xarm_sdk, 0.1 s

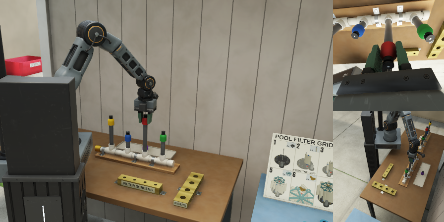R 270 -343 237, 0 0 -100, -30 -95 0, 31. Base. Camera -1204 -368 774, 95 -5 -31, -4 -100 3
arm.set_servo_cartesian([270.4, -343.2, 237.1, -179.9, -0.1, -17.4])
arm.set_gripper_position(281)
base.move(0.0, 0.0, 0.0)

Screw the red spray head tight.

arm.set_servo_cartesian([271.4, -344.1, 237.1, -180.3, -0.4, -42.4])
arm.set_gripper_position(243)
